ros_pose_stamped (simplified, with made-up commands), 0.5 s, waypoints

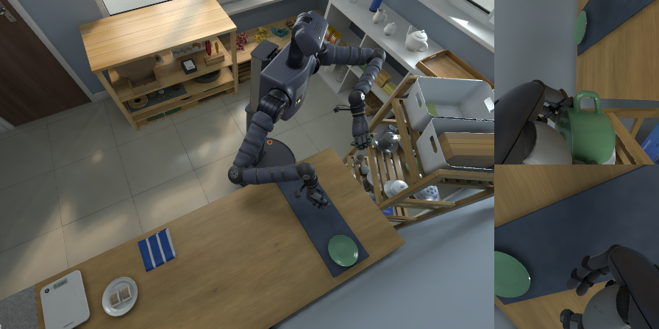R 498 -394 149, 94 0 -33, -33 0 -94, 24, tips 15 27 124, 24 66 125, 6 66 126, -10 40 66, -22 39 59. L 502 15 176, 62 8 -78, -23 97 -9, 65, tips 15 -9 125, 20 -90 127, 4 -89 125, -13 -89 122, -28 -90 109. Base. Camera 374 -872 1201, -25 38 -89, 83 56 1
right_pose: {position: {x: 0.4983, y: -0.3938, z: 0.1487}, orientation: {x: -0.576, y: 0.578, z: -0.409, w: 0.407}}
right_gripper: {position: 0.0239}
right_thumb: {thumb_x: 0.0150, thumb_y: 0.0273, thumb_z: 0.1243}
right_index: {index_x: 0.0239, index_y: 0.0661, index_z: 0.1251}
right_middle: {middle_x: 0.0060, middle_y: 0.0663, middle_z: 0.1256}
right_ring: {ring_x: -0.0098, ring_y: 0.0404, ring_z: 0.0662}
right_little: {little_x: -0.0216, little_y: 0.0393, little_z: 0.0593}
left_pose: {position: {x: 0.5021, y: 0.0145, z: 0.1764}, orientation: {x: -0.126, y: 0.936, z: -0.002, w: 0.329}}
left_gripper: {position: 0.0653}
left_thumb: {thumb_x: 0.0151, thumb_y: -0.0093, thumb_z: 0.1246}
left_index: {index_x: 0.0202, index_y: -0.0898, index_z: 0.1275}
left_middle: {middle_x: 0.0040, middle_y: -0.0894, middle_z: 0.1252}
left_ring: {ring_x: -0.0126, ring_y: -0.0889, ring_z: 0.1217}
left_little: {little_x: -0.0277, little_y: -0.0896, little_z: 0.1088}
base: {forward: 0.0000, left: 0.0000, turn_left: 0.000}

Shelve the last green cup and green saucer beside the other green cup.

right_pose: {position: {x: 0.4945, y: -0.3950, z: 0.1496}, orientation: {x: -0.576, y: 0.578, z: -0.410, w: 0.408}}
right_gripper: {position: 0.0243}
right_thumb: {thumb_x: 0.0151, thumb_y: 0.0277, thumb_z: 0.1242}
right_index: {index_x: 0.0238, index_y: 0.0660, index_z: 0.1251}
right_middle: {middle_x: 0.0059, middle_y: 0.0669, middle_z: 0.1255}
right_ring: {ring_x: -0.0099, ring_y: 0.0402, ring_z: 0.0657}
right_little: {little_x: -0.0212, little_y: 0.0393, little_z: 0.0594}
left_pose: {position: {x: 0.4995, y: 0.0123, z: 0.1783}, orientation: {x: -0.125, y: 0.935, z: -0.002, w: 0.331}}
left_gripper: {position: 0.0502}
left_thumb: {thumb_x: 0.0136, thumb_y: -0.0274, thumb_z: 0.1226}
left_index: {index_x: 0.0200, index_y: -0.0888, index_z: 0.1276}
left_middle: {middle_x: 0.0039, middle_y: -0.0752, middle_z: 0.1233}
left_ring: {ring_x: -0.0122, ring_y: -0.0865, ring_z: 0.1218}
left_little: {little_x: -0.0277, little_y: -0.0904, little_z: 0.1092}
base: {forward: 0.0191, left: 0.0002, turn_left: 0.017}
